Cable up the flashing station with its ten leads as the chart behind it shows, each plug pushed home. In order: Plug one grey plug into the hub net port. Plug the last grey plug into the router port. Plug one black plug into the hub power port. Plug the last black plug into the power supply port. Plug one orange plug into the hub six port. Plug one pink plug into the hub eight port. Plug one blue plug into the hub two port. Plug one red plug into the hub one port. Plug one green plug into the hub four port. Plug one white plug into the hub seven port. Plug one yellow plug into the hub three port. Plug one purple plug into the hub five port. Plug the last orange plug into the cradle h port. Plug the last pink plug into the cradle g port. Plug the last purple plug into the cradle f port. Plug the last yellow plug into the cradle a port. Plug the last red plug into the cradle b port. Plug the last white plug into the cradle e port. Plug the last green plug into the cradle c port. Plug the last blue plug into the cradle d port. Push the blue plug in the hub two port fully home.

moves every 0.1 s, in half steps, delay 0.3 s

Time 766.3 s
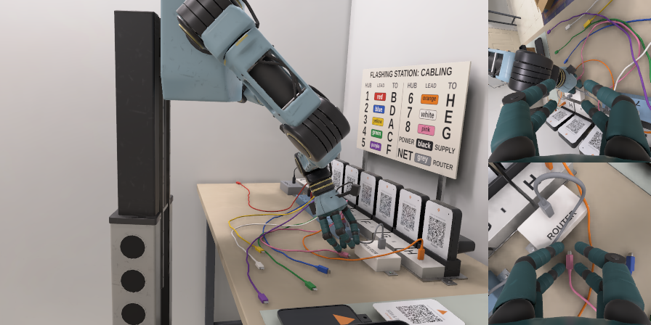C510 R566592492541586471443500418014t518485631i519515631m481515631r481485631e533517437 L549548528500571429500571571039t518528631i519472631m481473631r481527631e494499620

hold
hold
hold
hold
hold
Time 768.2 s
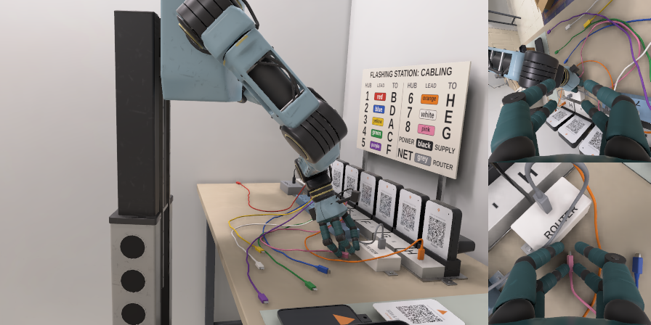C510 R566595492541587472443500418014t518485631i519515631m481512630r481493629e532518438 L549548528500571429500571571039t518528631i519472631m481473631r481527631e494499620

hold
R496496499
R494492497
R490486496
R484484493
R474486492
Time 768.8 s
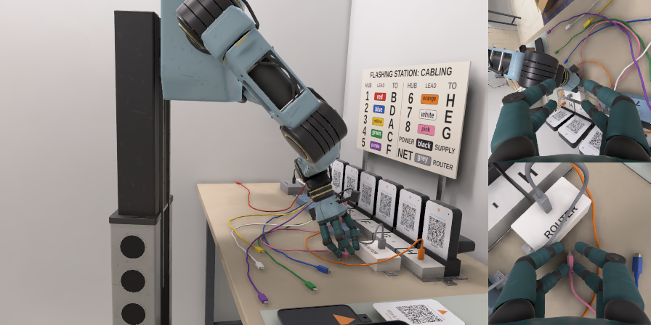C510 R566595492541587472443500418014t518485631i519515631m481512630r481493628e532518437 L549548528500571429500571571039t518528631i519472631m481473631r481527631e494499620

R466490493
R457494490
R453498489
R451500487
R450500486
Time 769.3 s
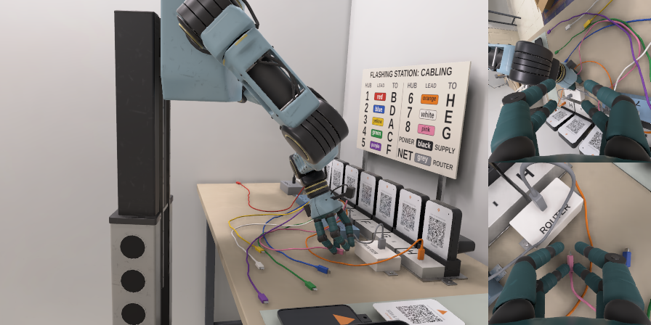C510 R562593491541587472443501418014t518485631i519515631m481512630r481493628e532518435 L549548528500571429500571571039t518528631i519472631m481473631r481527631e494499620

R451502487
R453502489
R459506491
R469508493
R481510494
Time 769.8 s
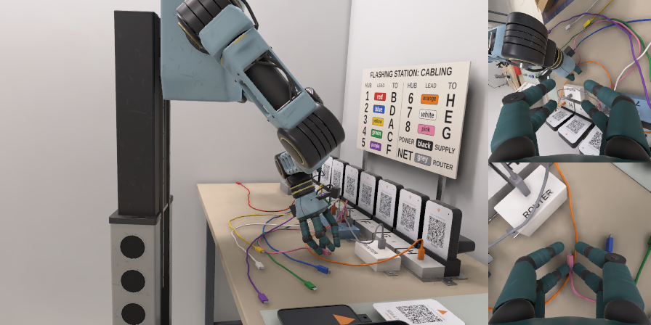C510 R552593489541587472443501418014t518485631i519515631m481512630r481493628e530519432 L549548528500571429500571571039t518528631i519472631m481473631r481527631e494499620

R490508496
R497506497
hold
hold
hold
